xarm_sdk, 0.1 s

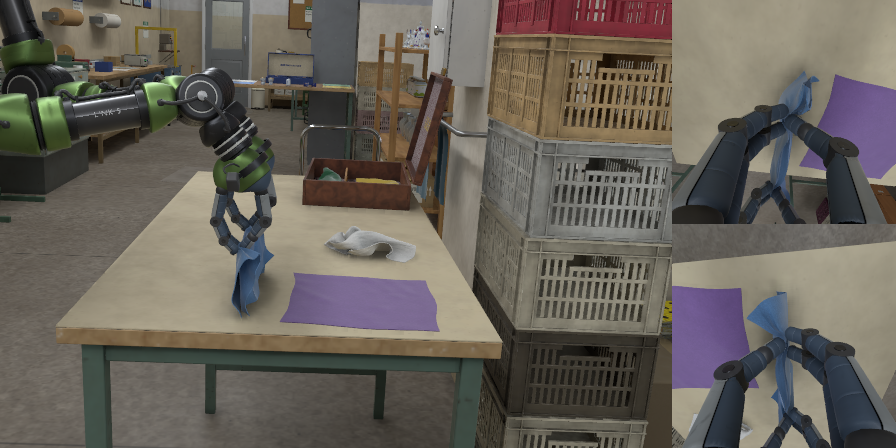R 578 -64 962, 0 0 -100, -100 0 0, 0, tips 0 -7 146, 12 10 148, -12 9 147. L 577 77 963, 0 -1 -100, 100 5 0, 0, tips 0 9 145, 12 -4 146, -12 -4 147. Base. Camera 675 -1201 1286, 5 97 -25, 100 -4 5
right.set_servo_cartesian([577.9, -63.9, 961.8, 179.8, -0.1, -90.3])
right.set_gripper_position(0)
right.move_thumb(0.0, -7.0, 145.6)
right.move_index(11.5, 9.6, 147.8)
right.move_middle(-11.5, 8.6, 146.9)
left.set_servo_cartesian([576.8, 77.1, 963.0, -179.7, 0.4, 92.7])
left.set_gripper_position(0)
left.move_thumb(0.0, 9.3, 144.5)
left.move_index(11.5, -3.8, 146.3)
left.move_middle(-11.5, -3.9, 146.6)
base.move(0.0, 0.0, 0.0)

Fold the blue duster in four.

right.set_servo_cartesian([558.1, -64.1, 949.1, 183.1, 0.2, -90.3])
right.move_thumb(0.0, 7.6, 138.7)
right.move_index(11.5, -3.7, 142.3)
right.move_middle(-11.5, -2.3, 142.1)
left.set_servo_cartesian([557.0, 76.9, 950.2, -183.0, 0.2, 92.7])
left.move_thumb(0.0, -1.0, 140.3)
left.move_index(11.5, 5.4, 141.7)
left.move_middle(-11.5, 5.7, 142.3)
base.move(0.0, -0.1, 0.0)
